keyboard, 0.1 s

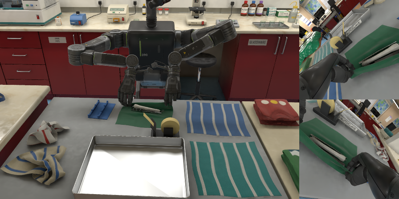R -108 707 1162, 0 100 -2, -26 -2 -97, 5, tips 16 40 121, 20 58 123, 4 61 123, -13 60 122, -28 62 110. L 96 670 1102, 1 100 0, 14 0 99, 0, tips 19 -46 123, 29 -52 125, 5 -48 122, -10 -43 56, -22 -42 51. Base. Camera 1520, 0 51 86, 100 0 0

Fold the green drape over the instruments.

R> z15 thumb 0 -1 0 index 0 1 0
